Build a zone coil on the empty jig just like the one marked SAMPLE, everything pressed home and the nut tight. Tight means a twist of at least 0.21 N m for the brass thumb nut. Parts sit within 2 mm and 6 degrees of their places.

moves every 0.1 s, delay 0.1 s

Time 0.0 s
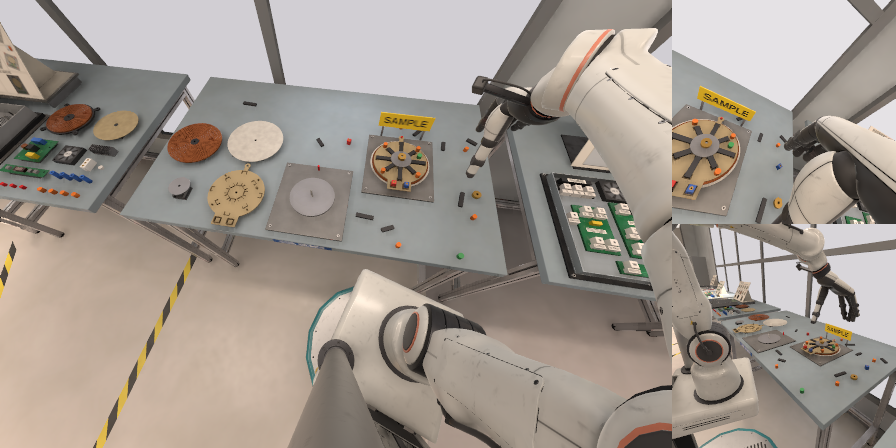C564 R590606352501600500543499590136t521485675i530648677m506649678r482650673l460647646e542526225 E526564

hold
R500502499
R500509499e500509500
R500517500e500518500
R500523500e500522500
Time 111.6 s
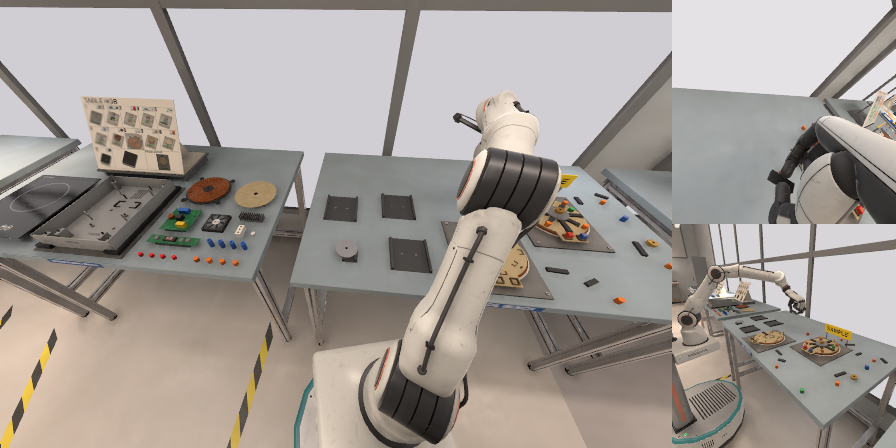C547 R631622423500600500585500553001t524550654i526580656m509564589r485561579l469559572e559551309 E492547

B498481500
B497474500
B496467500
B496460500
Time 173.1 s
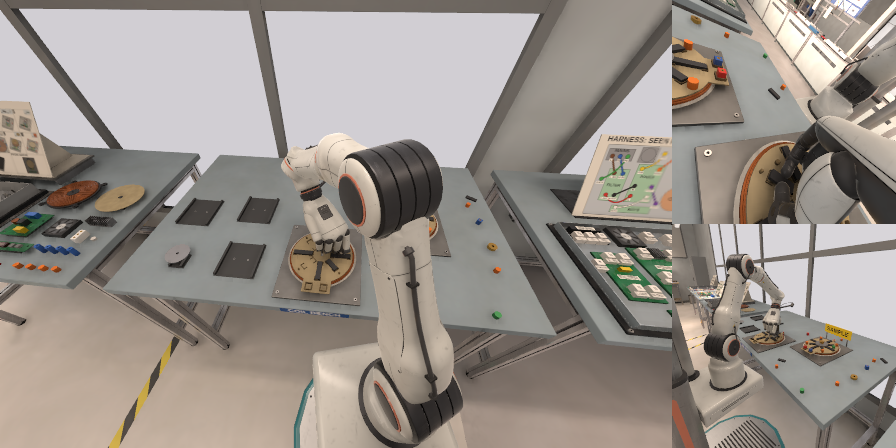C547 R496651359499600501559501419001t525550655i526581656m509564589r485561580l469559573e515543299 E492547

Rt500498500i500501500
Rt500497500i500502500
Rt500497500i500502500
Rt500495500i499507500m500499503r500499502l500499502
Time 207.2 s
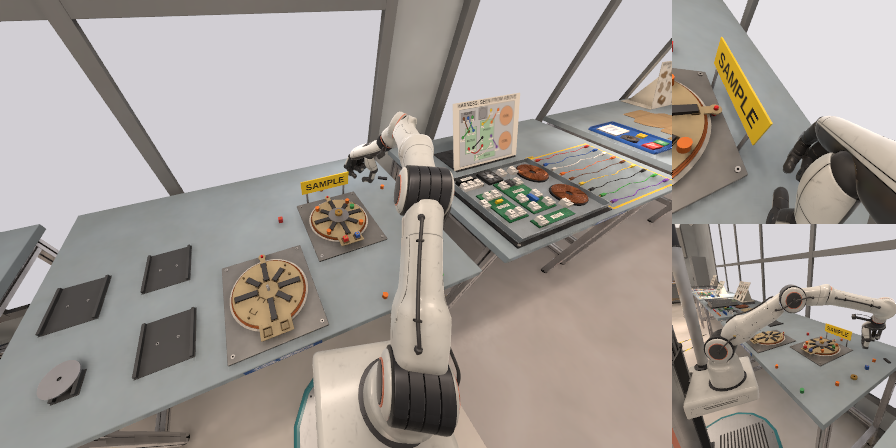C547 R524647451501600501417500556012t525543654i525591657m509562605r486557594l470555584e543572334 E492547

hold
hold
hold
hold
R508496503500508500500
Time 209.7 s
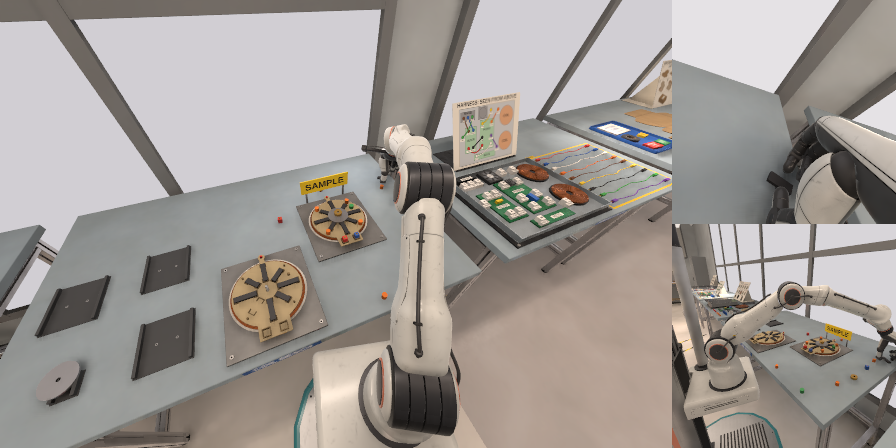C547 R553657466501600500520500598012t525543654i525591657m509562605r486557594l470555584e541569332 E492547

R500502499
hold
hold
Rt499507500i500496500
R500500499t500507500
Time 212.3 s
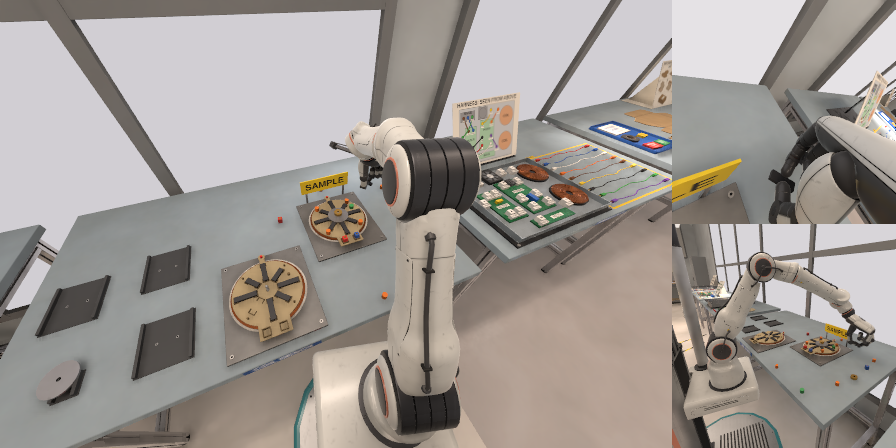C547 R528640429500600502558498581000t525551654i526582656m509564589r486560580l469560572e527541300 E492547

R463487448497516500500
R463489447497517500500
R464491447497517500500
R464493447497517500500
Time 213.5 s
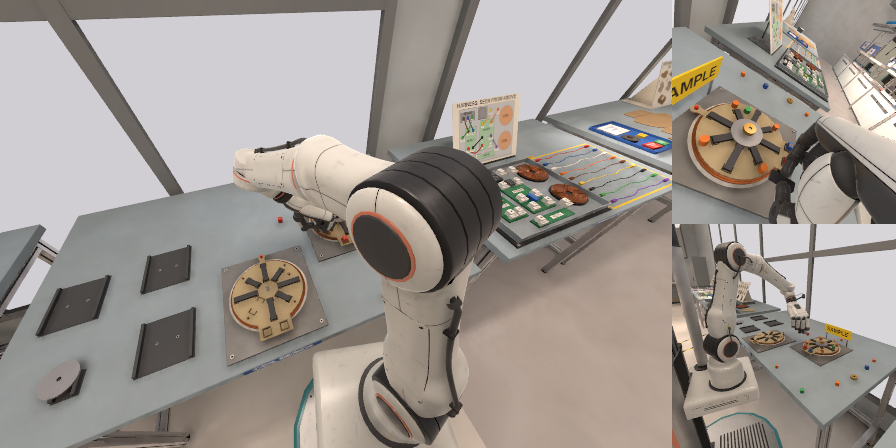C547 R480635360500600502598500517000t525551654i526582656m509564589r486561579l469560572e515536279 E492547

R463505446497517501500
R464506446498517501500
R463506447498517501500
R463506446498517501500
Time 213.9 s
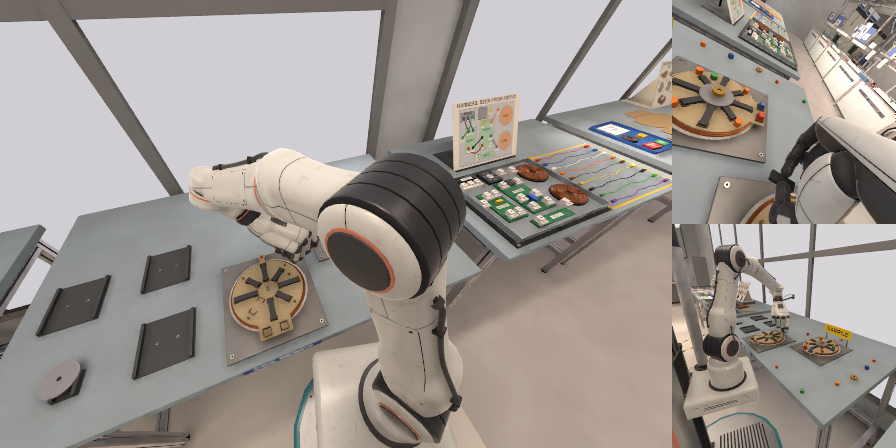C547 R467637340500600501600500495000t525551654i526582656m509564589r486561579l469560572e510537278 E492547

R464508446498517501500
R466509449498517502500
R471514458497514502500
R478517468497510502500
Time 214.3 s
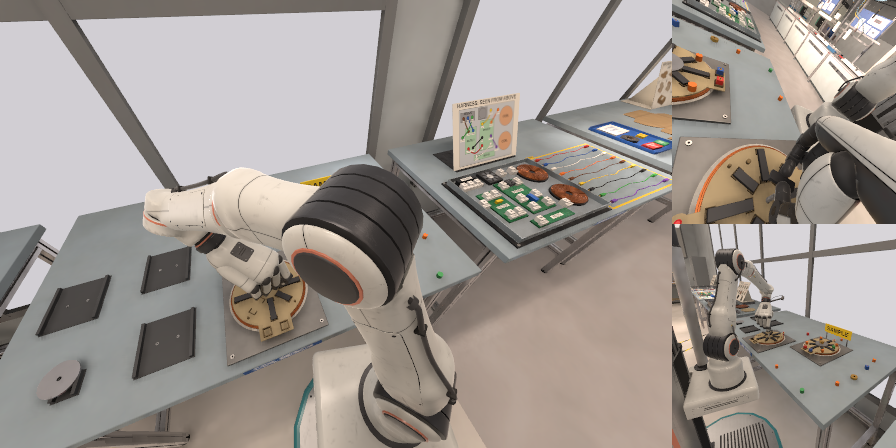C547 R450641316500600501595500467000t525551654i526582656m509564589r486561579l469560572e501540277 E492547

R487517480498506502500
R493514488499504502500
R498507495
hold
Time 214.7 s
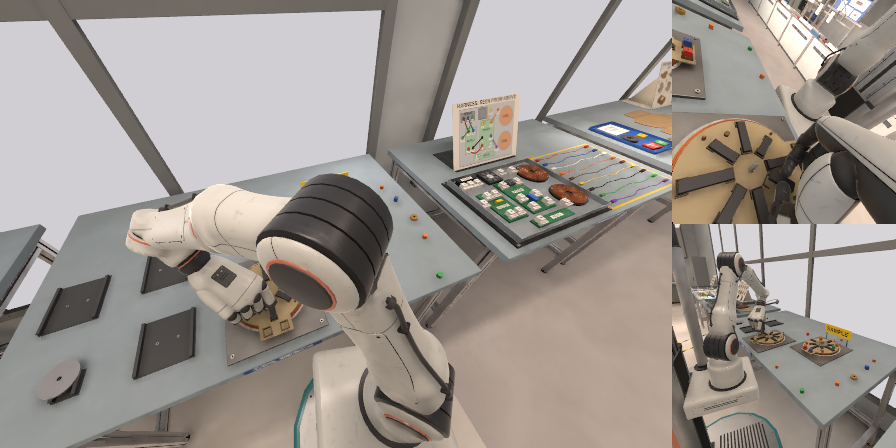C547 R444648308500600501591500459000t525551654i526582656m509564589r486561579l469560572e497541277 E492547

hold
hold
hold
R501500500499500500500
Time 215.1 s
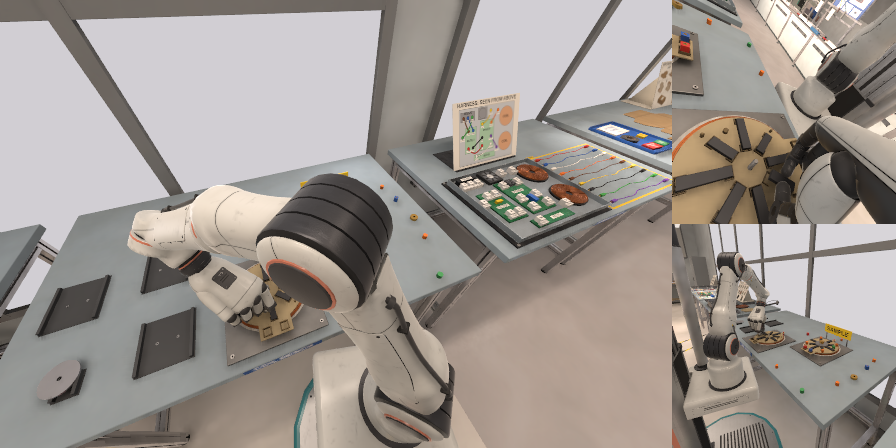C547 R444648308499600500591501460000t525551654i526582656m509564589r486561579l469560572e498541277 E492547

R501500501
R501500501
hold
hold
R501501499501500500500
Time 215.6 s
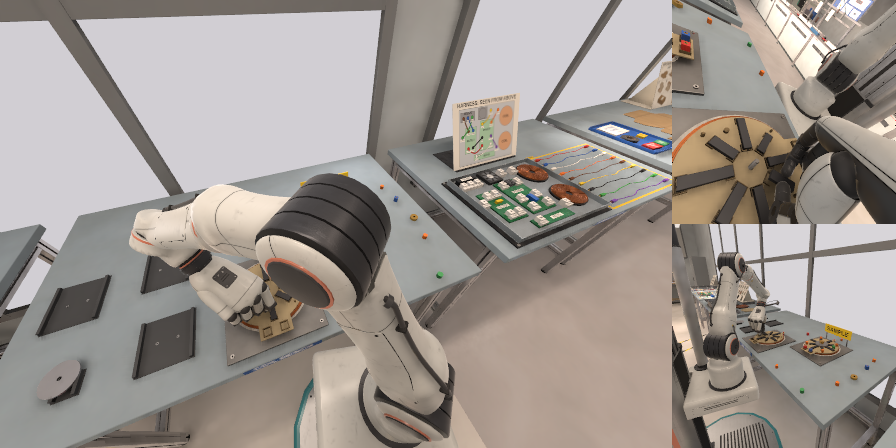C547 R444648308499600499591501459000t525551654i526582656m509564589r486561579l469560572e497541278 E492547

R501502499502501500500
R501502499
R501503499
R501504499
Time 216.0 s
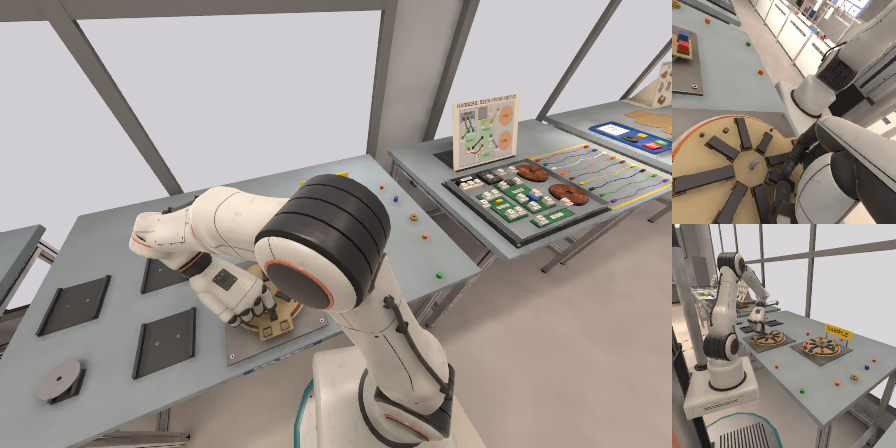C547 R444650308499600501591501459000t525551654i526582656m509564589r486561579l469560572e497541277 E492547

R501504500t503511495r499501500
R501503500
R501502500
R501501500
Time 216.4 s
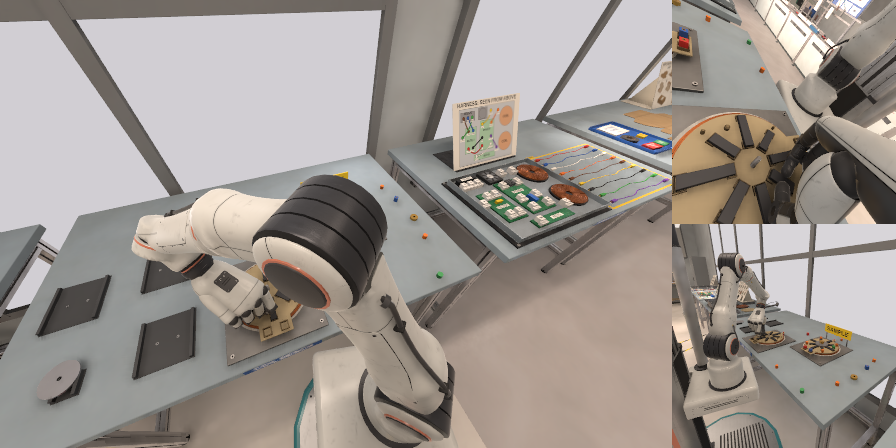C547 R444651308499600501591501459001t525551654i526581656m509564589r485561579l469560572e497542278 E492547

hold
R501501500500500500500
hold
hold
R502501500
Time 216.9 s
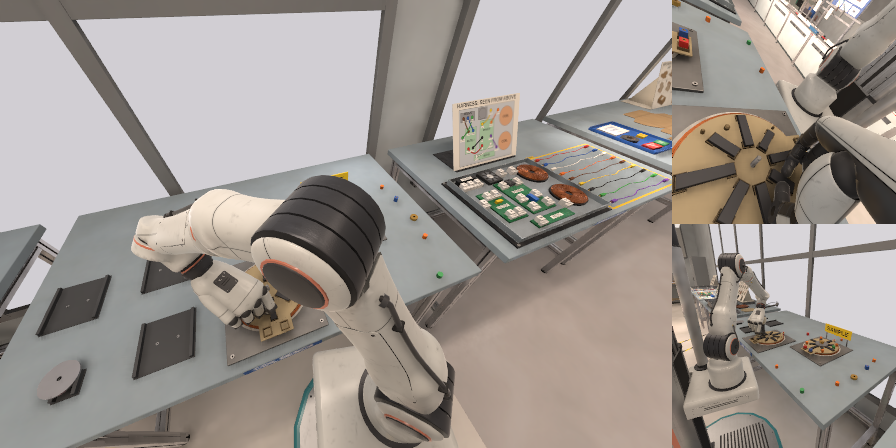C547 R444651308499600501591501459001t525551654i526581656m509564589r485561580l469560572e496542278 E492547

hold
R503501500
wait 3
Rt501507497i501494497
Rt500502499i500498499
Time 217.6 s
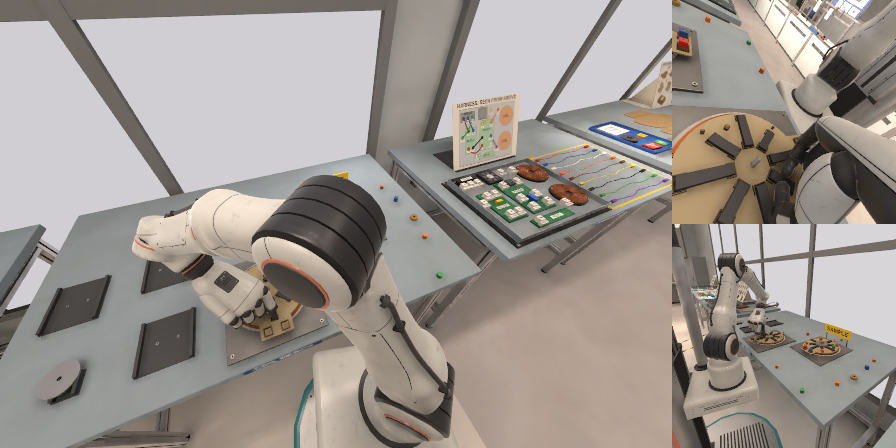C547 R445651308500600501591500459001t525551654i526581656m509564589r485561580l469560572e496542278 E492547

Rt500499500i500501500
Rt500498500i500502500
Rt500498500i500503500
Rt500497500i499504500
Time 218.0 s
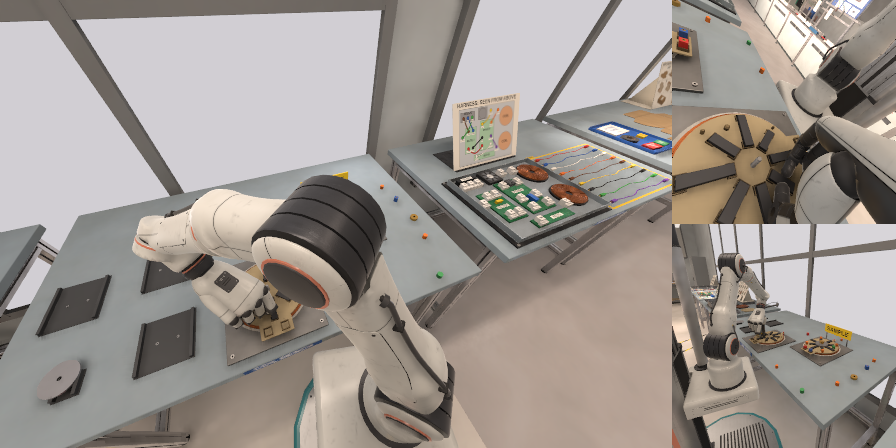C547 R445651308500600501591500459003t525549654i526582656m509564589r485561580l469560572e496542278 E492547

Rt500493501i499509501m500499504r500499502l500499502
Rt500492501i499510501m500498509r500500505l501496504
Rt500493501i499510502m500498511r500498505l500498506
Rt500494500m500500509r500497509l502497506
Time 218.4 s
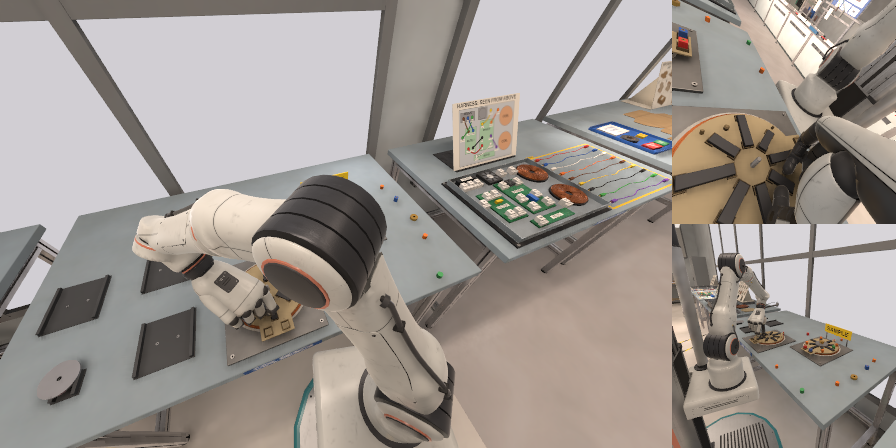C547 R445651308500600501591501459011t525544654i525590656m509562596r486560583l469557575e497542278 E492547

Ri499504501m499500506l501499507
Rt500496501m499500504r500499507l501499506
R501500501i499502501m500500502r500500503l501500503
R501499500t500498502m500500501r500500502
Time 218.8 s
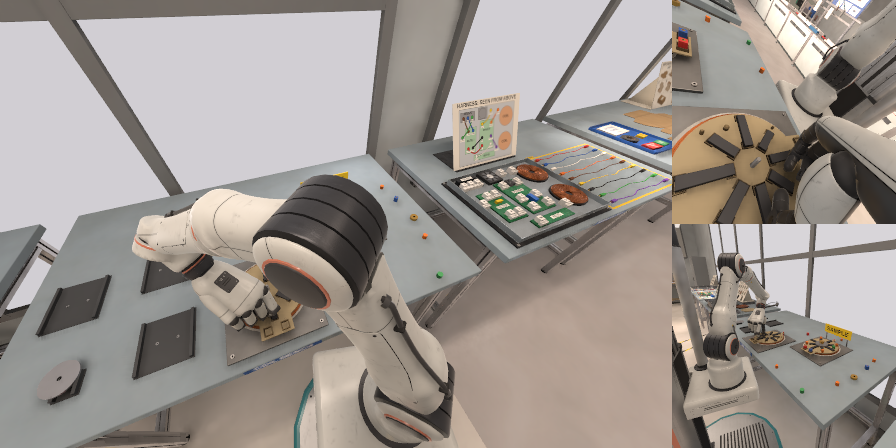C547 R445651308499600501591501459016t524541654i524593656m509562605r486557593l470555584e497542278 E492547

R501497500i499500501
R501493500t500499501i500499501l500500501
R497488499500497500500t500502500i500497500
R488482495500491500500t500503499
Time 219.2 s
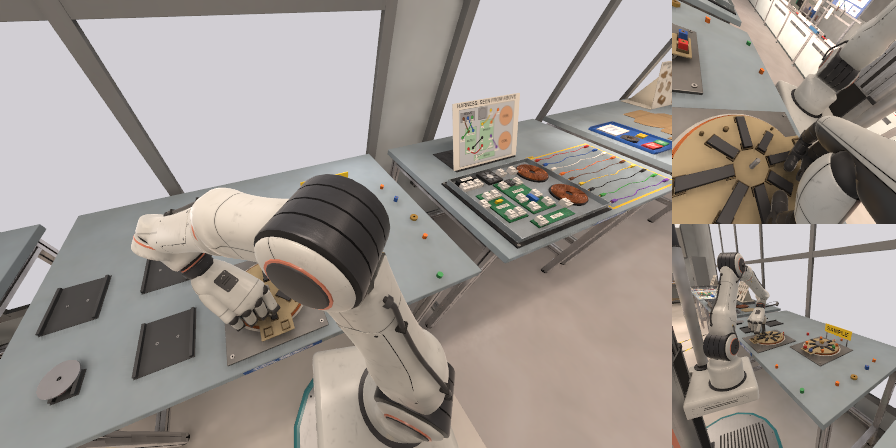C547 R445649308499600501591501459018t524539655i524594658m509562605r486557594l470555585e498541277 E492547

R480480491500486499500t500503499i500497499
R478483491500486499500
R482489492500488500500t500501500
R491495496500493500500
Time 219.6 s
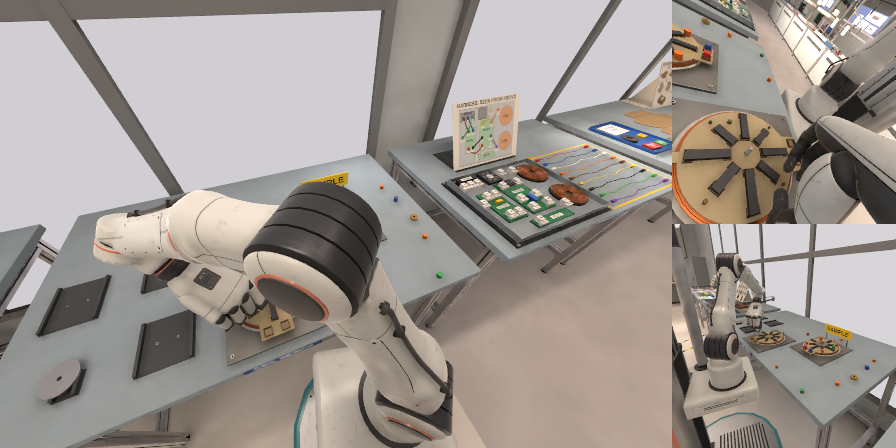C547 R436641304500600500597500477013t524542654i524592657m509562605r486557594l470555585e494542274 E492547

hold
hold
R501499499
Ri500500501
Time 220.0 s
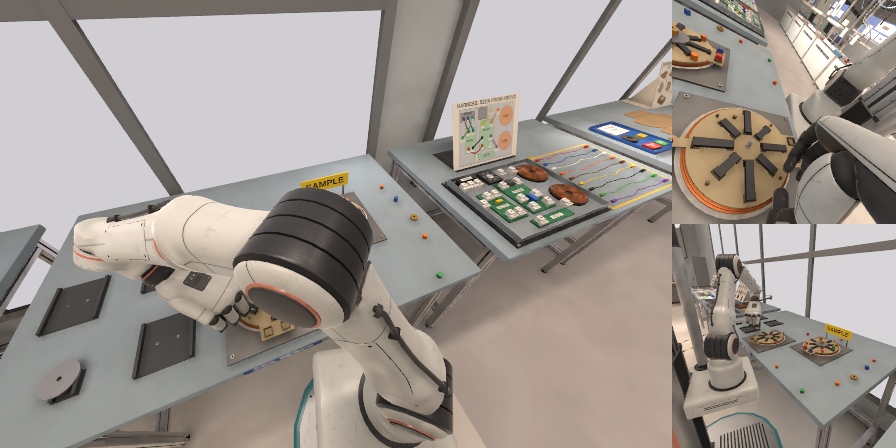C547 R435641304500600500598500481013t524543655i524591657m509562605r486557594l470555585e494543274 E492547

Rt500495506i498508510
Rt500477520i497527520
Rt500462522i496545517
Rt500457512i500539507
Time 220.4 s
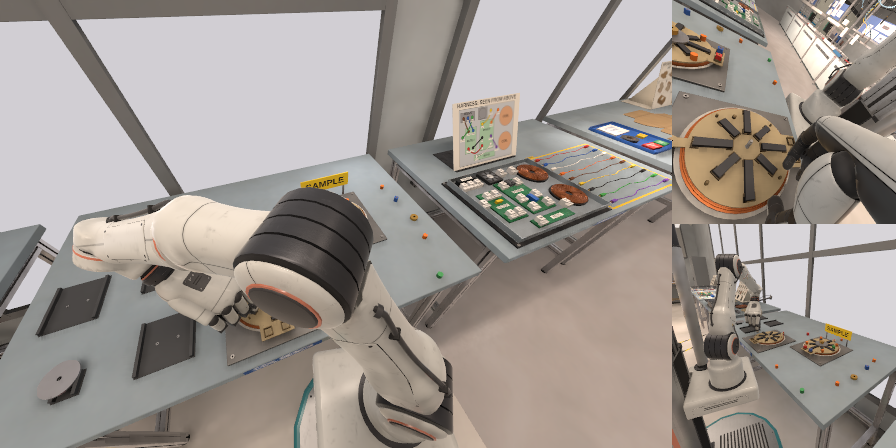C547 R435641304500600500598500481052t524519675i520623678m509562605r486557594l470555585e494542274 E492547

Rt498468501
Rt497483498i501510498
Rt498491498
hold
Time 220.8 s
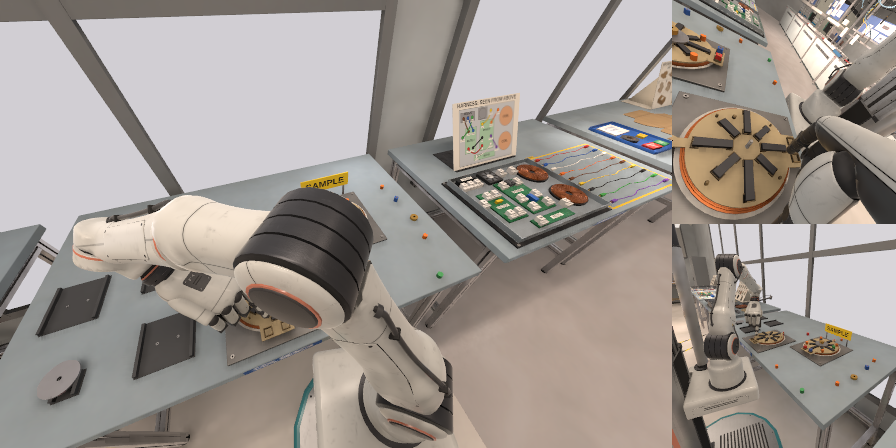C547 R435641304500600500598500481098t522485676i521648676m509562605r486557594l470555585e494542274 E492547

Ri500501500
Rt499500500i500496501
R496498499500497500500t500506502i500489502
R488495496500492500500t500511502i500487501
R478492491500485500500t500511501i500493499
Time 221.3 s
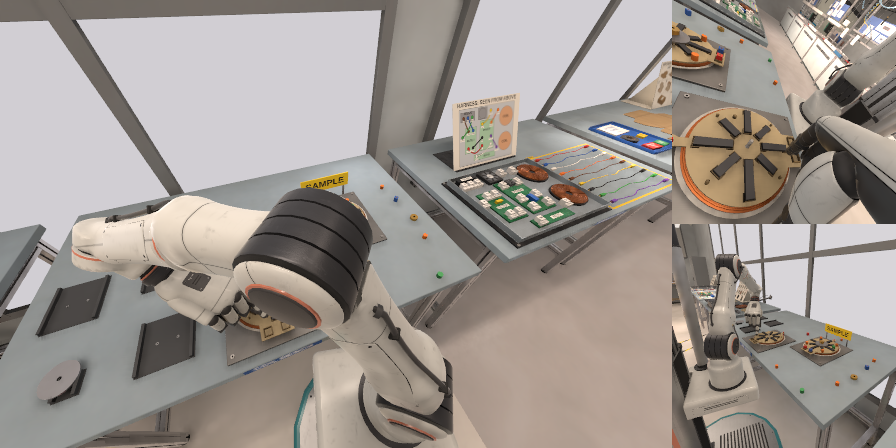C547 R433640303500600500599500484089t522488676i521636680m509562605r486557594l470555585e492543273 E492547

R468490487500478501500t500511500i500496498
R462491484500474501500t500509499i500494499
R461493484501473500500t500510500i500489500
R461494484501473501500t500511500i500489500
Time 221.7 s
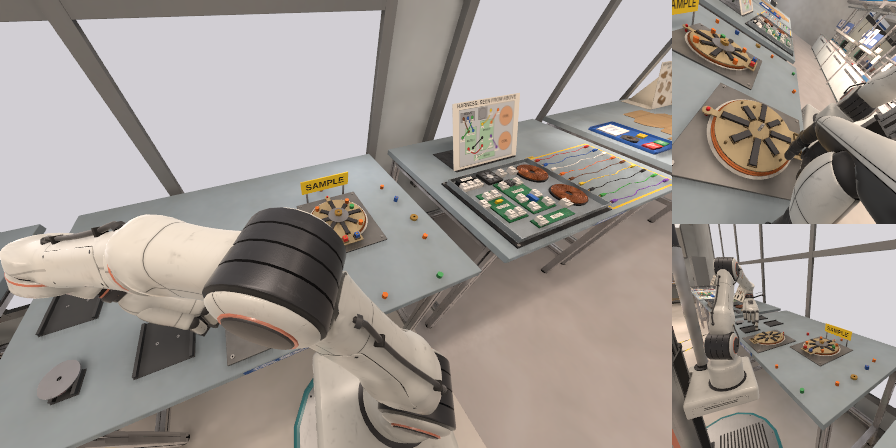C547 R419637297500600499598500517070t522503677i522627678m509562605r486557594l470555585e484547269 E492547

R460495484500473501500t500511500i500489500
R460496484500473501500t500510500i500489500
R460497484500473501500t500510500i500495500
R459498484500473502500t500501500i500499500
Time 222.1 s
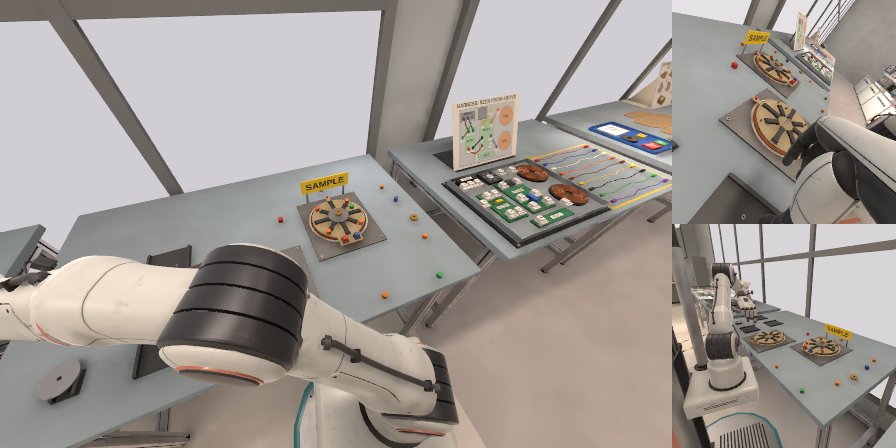C547 R404635291501600500586500550051t522515677i522614678m509562605r486557594l470555585e479551264 E492547

R459499485500473502500t500503499i500494499m500500499r500500499l500501499
R460500485500473502500t500501500i500497500m500500501r500499500l500501500
R460501484500472502500t500505500i500499500m500500501
R459502484500472502500t500507500i500495500m500500499r500500499l501500499
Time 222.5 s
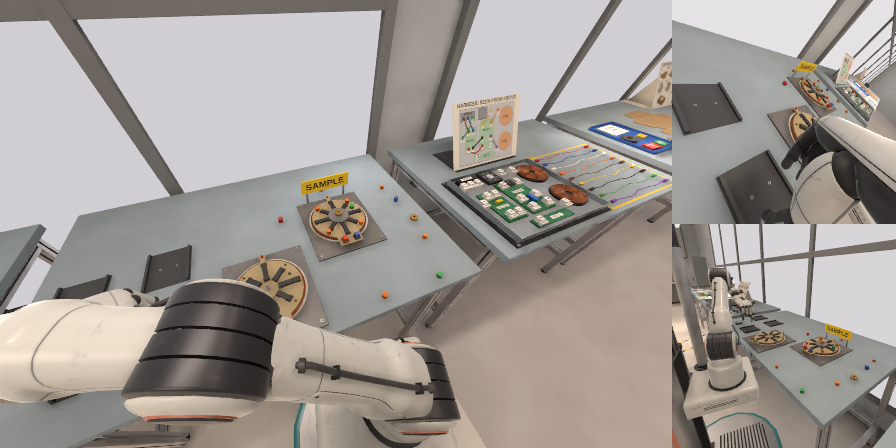C547 R384635284501600499555500583044t522520677i522609678m509562605r486557593l469556585e471558257 E492547

R459503485500473502500t500513498i501487498m500500495r500500496l501501496
R460504485500473503500t499500500i500502500m500500501r500500501l501500500
R460505484499472503500m500500502r500500502
R459506484499473502500t500494501l500499502
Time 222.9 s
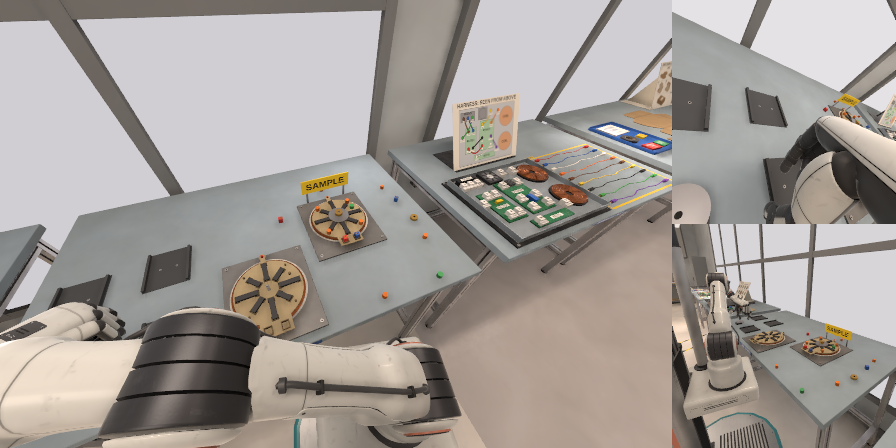C547 R367637277501600500517500598035t521527676i522605678m509561604r486557593l470556583e467563253 E492547

R459507485500473502500
R461509485500474503500
R464509487499476503500
R471508490499480503500
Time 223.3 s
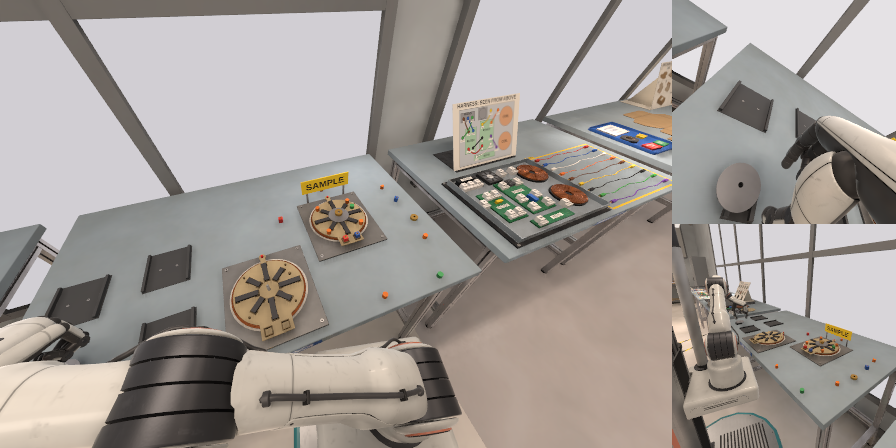C547 R350640270502600500478500598041t522524677i522610678m509562605r486557594l470555584e462569252 E492547

R481506494499487503500
R491502497499493503500
R497501499
hold
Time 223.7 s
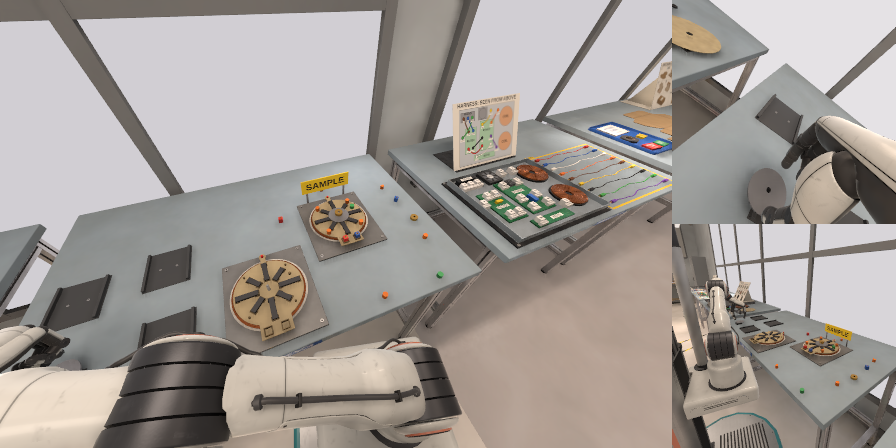C547 R342643267501600500462500592041t522524677i522610678m509562605r486557594l470555584e462570251 E492547

R500499501
hold
R501499501
R501502501500500500500
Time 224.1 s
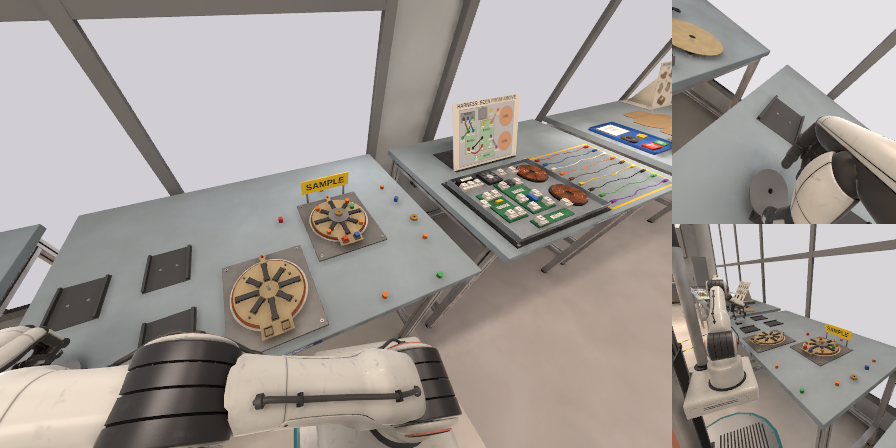C547 R342643267500600500462500592041t522524677i522610678m509562605r486557594l470555584e462570252 E492547

R501507501
R501510501
R501508500
R501505500
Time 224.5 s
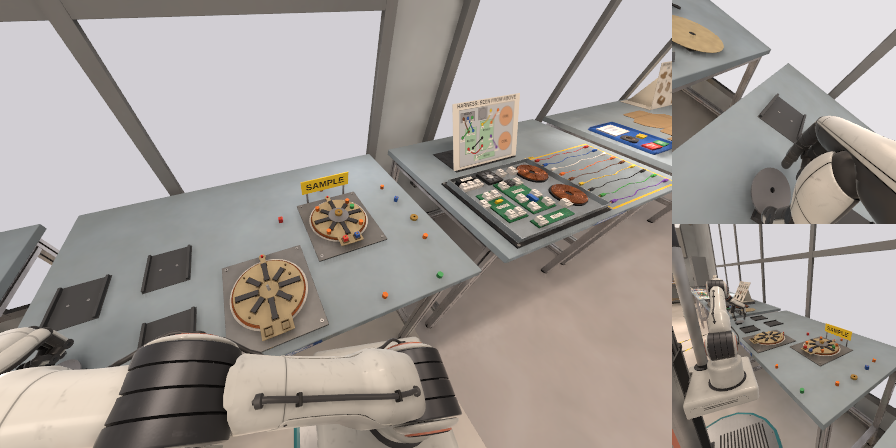C547 R342646267500600500462500592041t522524677i522610678m509562605r486557594l470555584e462570252 E492547

hold
hold
hold
hold
hold
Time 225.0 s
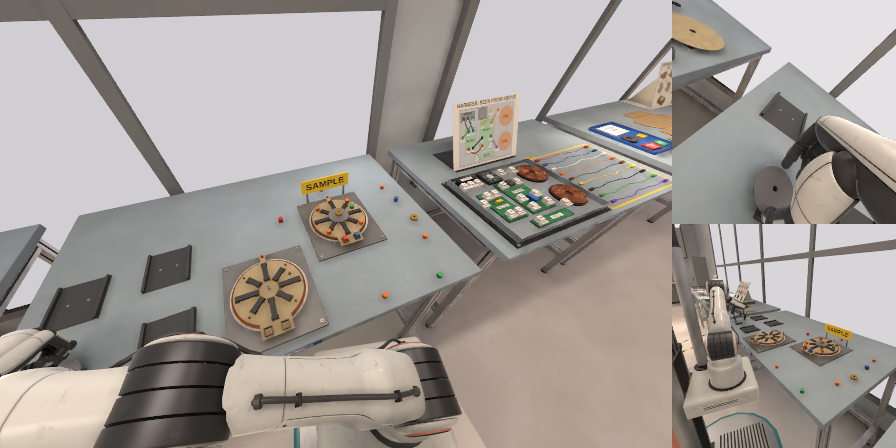C547 R342647267500600500462500592041t522524677i522610678m509562605r486557594l470555584e461571252 E492547

hold
R502498501
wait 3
R501500500t500505500i500497500
R501501500t500507500i500495500
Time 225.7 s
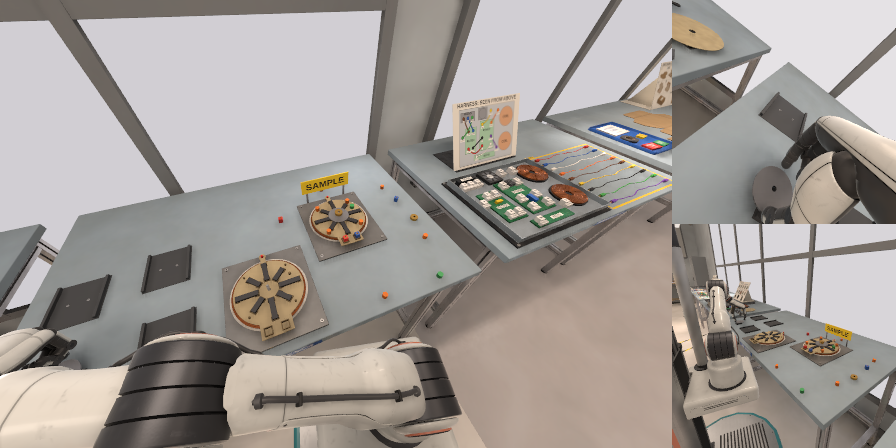C547 R342647267500600500462500592039t522525677i522609678m509562605r486557594l470555584e462570252 E492547

hold
R501501501t500505500i500495500
R501501501t500504500i500495500
R501501501t500504500
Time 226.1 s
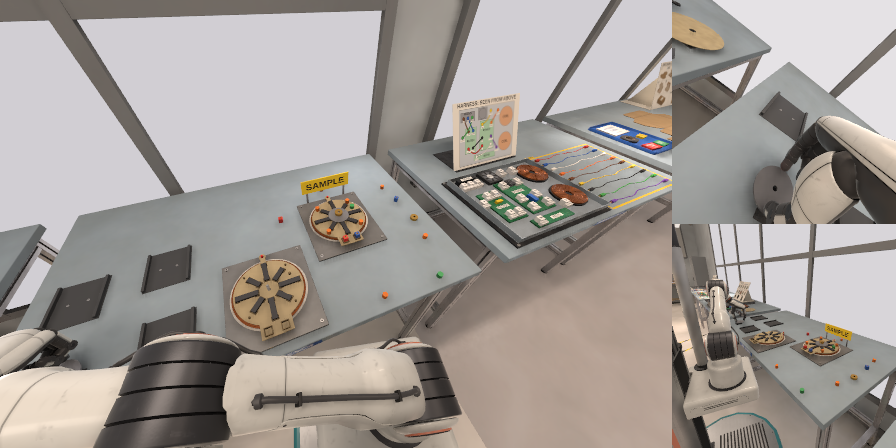C547 R342648267500600500462500592030t521531677i522604678m509562605r486557594l470555584e462570252 E492547

Rt500504500i500495500
Rt500505500i499495500
Rt500505500i499495500
Rt500505500i499500500
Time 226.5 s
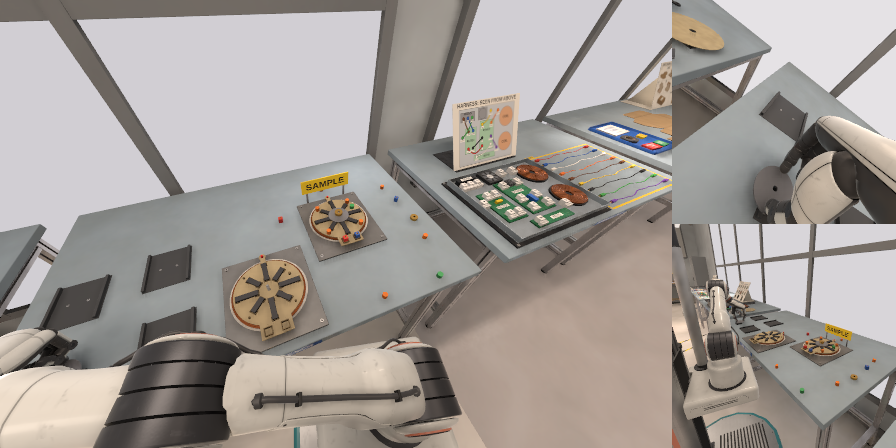C547 R342647267500600499462500592023t521536677i521599678m509561605r486557594l470555584e461570252 E492547

Rt500505500
Rt500505500
R501502500t500506500
Rt500506500
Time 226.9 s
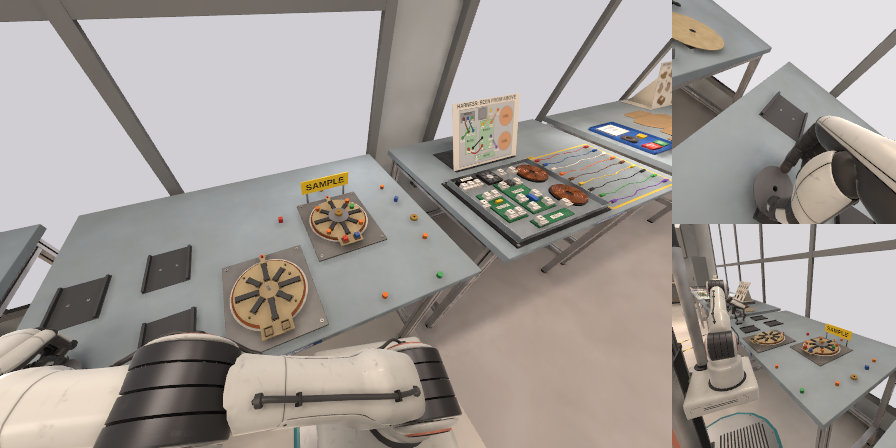C547 R342647267500600499462500592020t521540677i521600678m509562605r486557594l470555584e461570252 E492547

Rt500506500
R501500501t500507499
R502498502t500507499
R504493503t500506499
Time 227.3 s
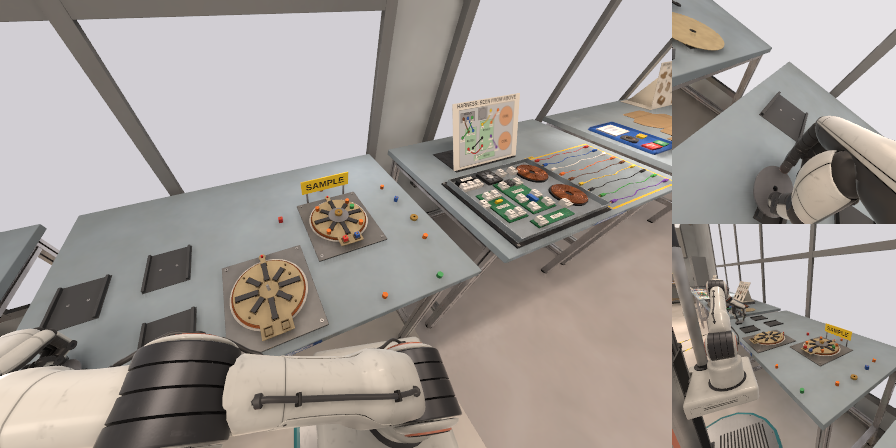C547 R342647267500600499462500592013t521547677i521600678m509562605r486557594l470555584e462570252 E492547

R509488505500502500500
R523483511500505500500t500503500
R538481519500508500500
R549481524500510500500t500503500
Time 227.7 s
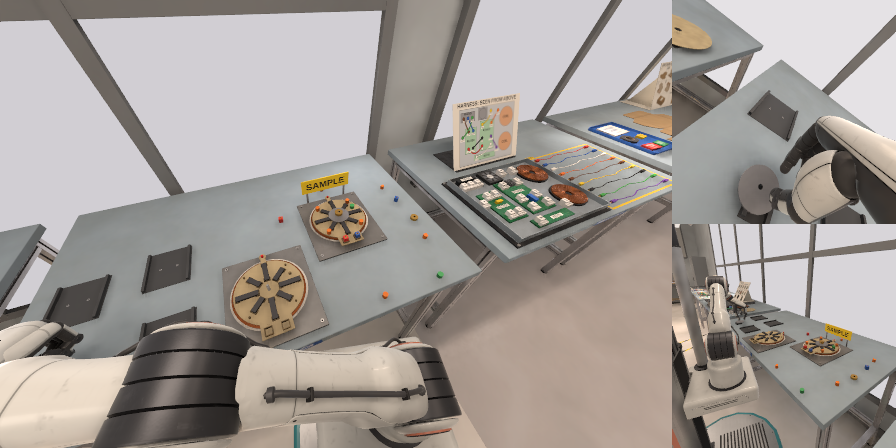C547 R351641272499600499468500595008t521551677i521600678m509562605r486557594l470555584e469561254 E492547

R554485526500511499500t500503500
R556488527500511499500t500503500
R557489528500511499500t500503500
R556490527500512498500t500503500
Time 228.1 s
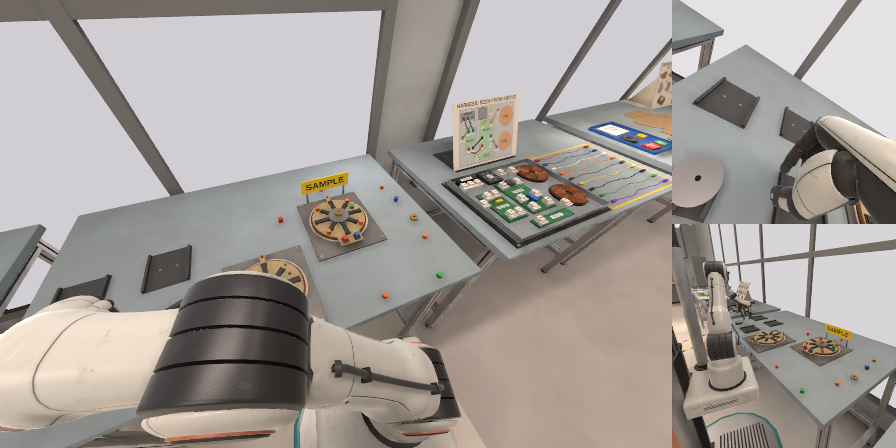C547 R374636284498600499484501599005t522555677i521600678m509562605r486557594l470555584e486546258 E492547

R556491527500512498500t500503500
R557493528501512498500t500503500
R558495528501512498500t499503500
R558497528500512498500t500503499i501493499
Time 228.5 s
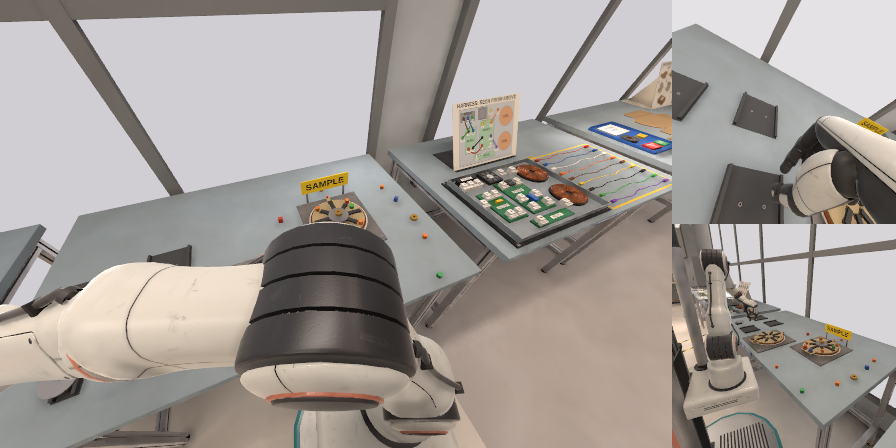C547 R398633296498600499501501600001t521558677i521600678m509562605r486557594l470555584e503537261 E492547

R557498528500512498500t501511496i502484497m500500496r500501497l501501497
R556499527500512498500t500501500i500495500m500500501r500501500l501500500
R557500527501512498500t499497502i499499501r500500501l500500501
R558502528501512498500t499495502i499500501
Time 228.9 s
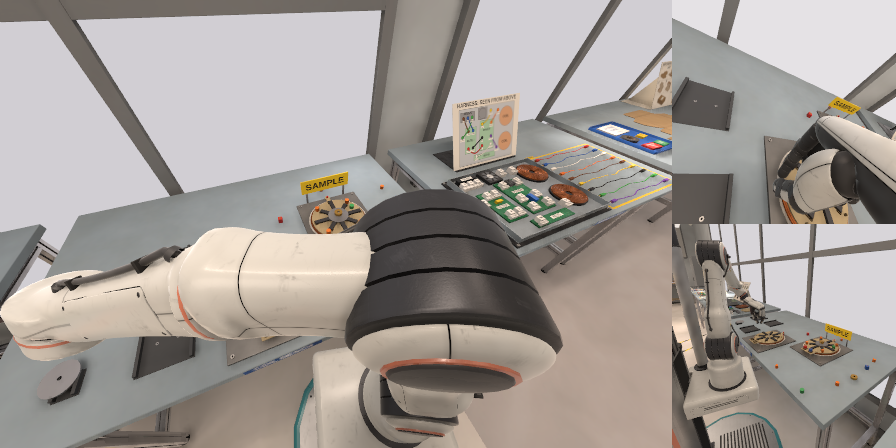C547 R419633306498600499516501599000t522563675i522591678m509561604r486557593l470556584e515534262 E492547

R557504527501512498500i500496500
R554506526500512498500i500495500
R548507524500511498500i500495500
R535506517501508498500i500495500
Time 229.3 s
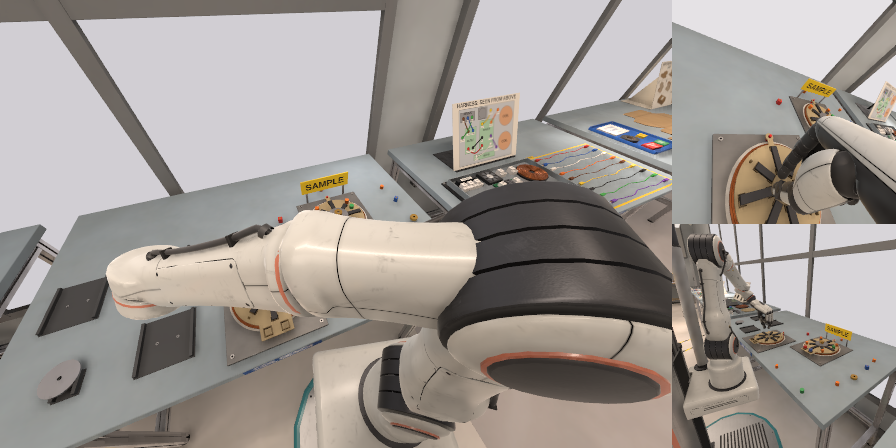C547 R445636319498600499534502594000t521560676i522587678m509561606r486557594l469556585e531532261 E492547

R521504510501505499500i500495500
R510502505i500495500
Ri501494500
R501500500i501494500
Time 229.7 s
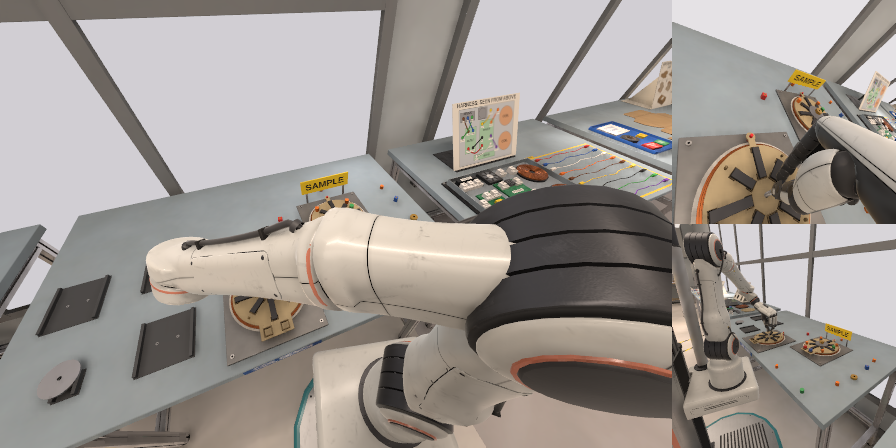C547 R450637322499600499538501592000t521560676i522581678m509561606r486557594l469556585e533532261 E492547

R501500500501500499500i501494500
Rt501503499i501495498m500500499
Rt501513496i502486495m500500496r500501497l501500497
R499498499t501511497i501490497r500500497
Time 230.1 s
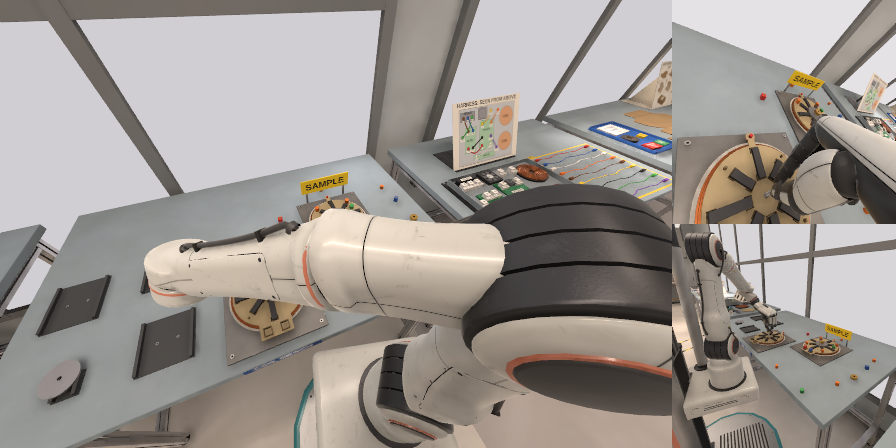C547 R450637322500600500538500592000t521560677i523576678m509562604r486557593l470556584e533532261 E492547

R491495495500498500500t500499499i500501499
R481492490500496500500t500476501i499519501m500500502r500500501l500500501
R466491483500493500500t501468500i498538501m500500503r500500503l500500503
R454491477499490500500t500467500i498528500m500500503
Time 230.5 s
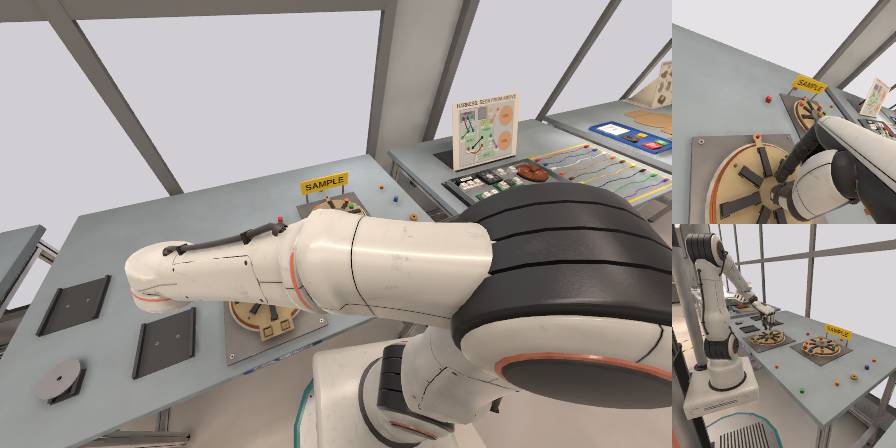C547 R441634318500600501533500594018t521540677i522596680m509562604r486557592l470556583e528532262 E492547

R449493475499489500500i499516498
R449495474499489501500i500504499
R449497474500489501500i500502500
R449498474500489501500
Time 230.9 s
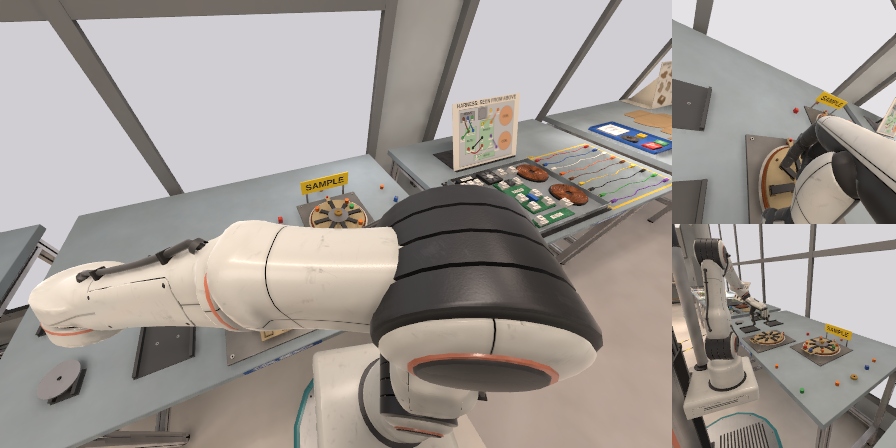C547 R420632306501600501518499598044t521521677i521612678m509562605r486557594l470556585e515534262 E492547

R447499474499488502500i500499500
R449501475499488502500t500501500
R449502474499489502500
R449503474499489501500
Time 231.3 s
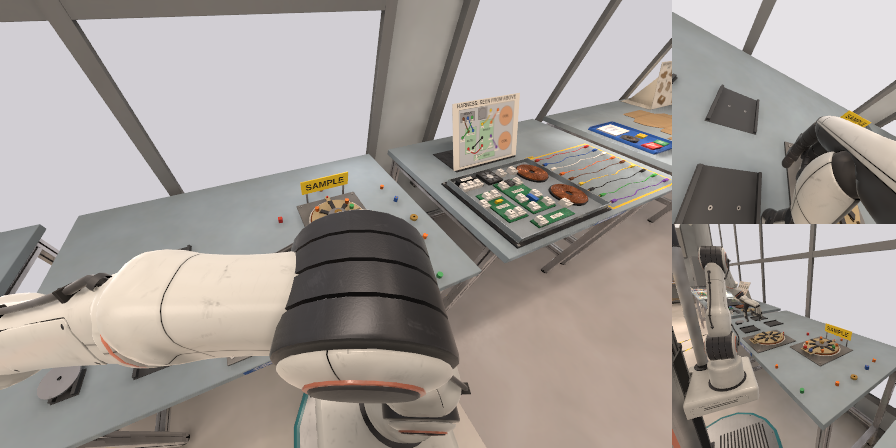C547 R397632295501600501501499600044t521522677i521611678m509562606r486557594l470556585e500538261 E492547

R449504475499489501500
R448506475499489502500
R448507475499489502500
R448508474499489502500
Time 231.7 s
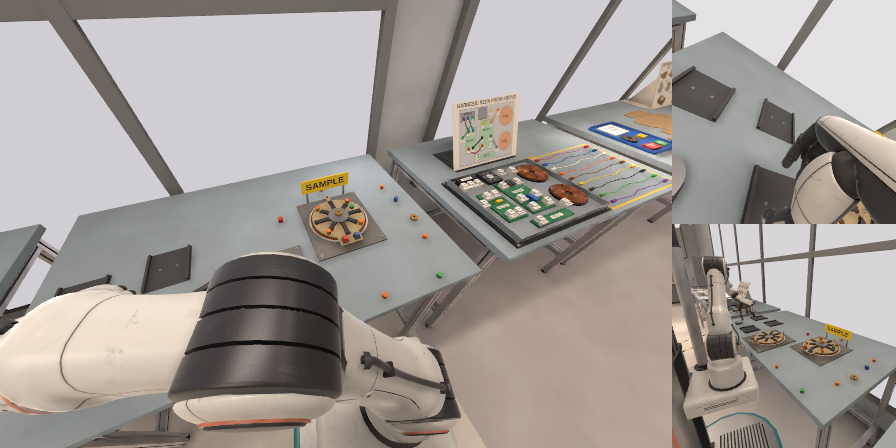C547 R374635283502600501485500599043t521522677i521611678m509562606r486557594l470556585e484547257 E492547

R449509475499489502500
R450511475499488502500
R452512477499489502500
R456513479499491503500
